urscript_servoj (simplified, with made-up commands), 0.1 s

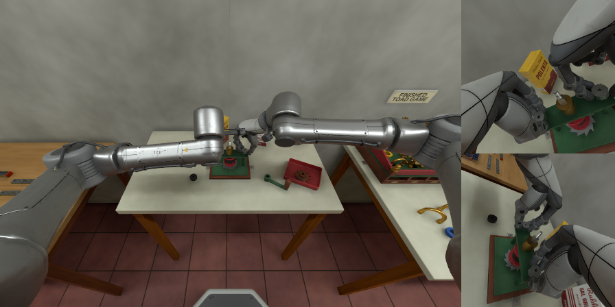R joints 68 53 -74 118 60 -51 32, 612 -53 869, 0 1 -100, 59 81 1, 18, tips 15 31 134, 26 64 136, 7 66 135, -11 44 71. L joints 60 36 -66 120 32 -102 94, 611 56 868, 1 0 -100, -98 -17 -1, 13, tips 16 -35 134, 25 -63 135, 8 -65 135, -11 -43 68. Torso joints 642. Base. Head 0 46. Camera 137 -1 1342, 69 0 -72, 0 -100 0
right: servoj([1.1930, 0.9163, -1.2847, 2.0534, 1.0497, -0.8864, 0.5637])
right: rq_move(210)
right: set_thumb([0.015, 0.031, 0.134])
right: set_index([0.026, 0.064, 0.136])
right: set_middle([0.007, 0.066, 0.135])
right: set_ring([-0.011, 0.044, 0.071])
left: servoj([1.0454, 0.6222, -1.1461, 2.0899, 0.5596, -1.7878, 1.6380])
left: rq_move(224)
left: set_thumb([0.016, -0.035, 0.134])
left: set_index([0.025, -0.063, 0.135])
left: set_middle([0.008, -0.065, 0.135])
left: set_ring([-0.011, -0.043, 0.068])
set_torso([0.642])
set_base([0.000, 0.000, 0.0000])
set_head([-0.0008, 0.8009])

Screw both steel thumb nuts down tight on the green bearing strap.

right: servoj([1.1765, 0.9051, -1.2838, 2.0795, 0.9333, -0.9517, 0.7483])
right: rq_move(255)
right: set_thumb([0.017, 0.051, 0.128])
right: set_index([0.024, 0.056, 0.132])
right: set_middle([0.006, 0.055, 0.131])
right: set_ring([-0.011, 0.044, 0.069])
left: servoj([1.0410, 0.6787, -1.1474, 2.1151, 0.5756, -1.6530, 1.4960])
left: rq_move(255)
left: set_thumb([0.020, -0.067, 0.119])
left: set_index([0.022, -0.043, 0.127])
left: set_middle([0.006, -0.046, 0.126])
left: set_ring([-0.011, -0.043, 0.065])
